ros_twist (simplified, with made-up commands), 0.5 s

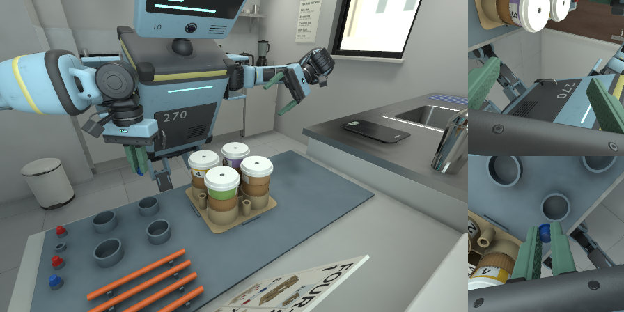R 384 -255 170, 0 0 -100, -68 -73 0, 12. L 381 206 276, -16 -83 -54, -23 -50 84, 97. Base. Camera 883 -322 446, -71 51 -48, 58 82 1

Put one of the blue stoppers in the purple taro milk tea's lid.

right_twist: {linear: {x: 0.011, y: 0.242, z: 0.021}, angular: {x: 0.00, y: 0.00, z: 0.00}}
right_gripper: {position: 0.007}
left_twist: {linear: {x: 0.000, y: 0.000, z: 0.000}, angular: {x: 0.00, y: 0.00, z: 0.00}}
left_gripper: {position: 0.097}
cmd_vel: {linear: {x: 0.000, y: 0.000}, angular: {z: 0.000}}
